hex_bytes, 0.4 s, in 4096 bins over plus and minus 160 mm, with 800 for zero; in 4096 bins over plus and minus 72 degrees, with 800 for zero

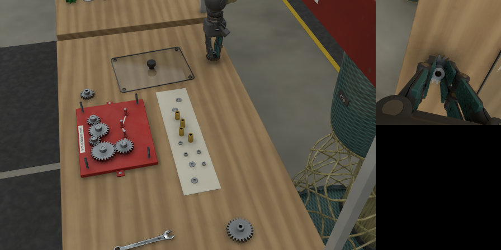R 110 1042 1482, 1 100 -1, -95 1 -30, 19. Base. Camera 1090, 0 71 71, 100 0 0

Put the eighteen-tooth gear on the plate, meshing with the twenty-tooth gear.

9EEA836028017FE7F9E72800800800
